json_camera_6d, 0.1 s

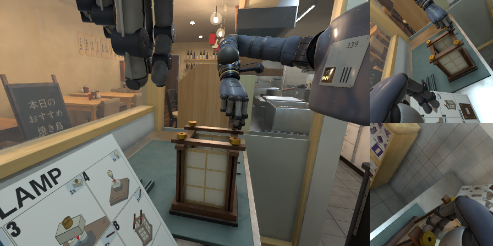R 150 3 575, -6 97 24, 6 24 -97, 17, tips 14 29 125, 24 61 125, 6 62 126, -10 43 56, -22 42 51. L -31 -41 147, -2 97 25, -5 24 -97, 20, tips 15 -29 124, 24 -65 125, 6 -64 125, -10 -40 66, -21 -39 60. Base. Camera 380, 2 -97 -24
{"right": {"position": [0.150, 0.003, 0.575], "rotation": [0.997, 0.040, 0.068, 0.057, 0.241, -0.969], "gripper": 0.017, "thumb": [0.014, 0.029, 0.125], "index": [0.024, 0.061, 0.125], "middle": [0.006, 0.062, 0.126], "ring": [-0.010, 0.043, 0.056], "little": [-0.022, 0.042, 0.051]}, "left": {"position": [-0.031, -0.041, 0.147], "rotation": [0.998, 0.035, -0.047, -0.054, 0.244, -0.968], "gripper": 0.020, "thumb": [0.015, -0.029, 0.124], "index": [0.024, -0.065, 0.125], "middle": [0.006, -0.064, 0.125], "ring": [-0.010, -0.040, 0.066], "little": [-0.021, -0.039, 0.060]}, "base": [0.000, 0.000, 0.000]}

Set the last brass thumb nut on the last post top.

{"right": {"position": [0.151, 0.004, 0.576], "rotation": [0.988, 0.089, -0.126, -0.144, 0.234, -0.962], "gripper": 0.002, "thumb": [0.017, 0.047, 0.120], "index": [0.023, 0.054, 0.123], "middle": [0.005, 0.050, 0.121], "ring": [-0.010, 0.043, 0.056], "little": [-0.021, 0.042, 0.051]}, "left": {"position": [-0.031, -0.041, 0.147], "rotation": [0.998, 0.035, -0.047, -0.054, 0.244, -0.968], "gripper": 0.020, "thumb": [0.015, -0.029, 0.125], "index": [0.023, -0.064, 0.126], "middle": [0.006, -0.064, 0.125], "ring": [-0.010, -0.040, 0.065], "little": [-0.021, -0.039, 0.059]}, "base": [0.000, 0.000, 0.000]}
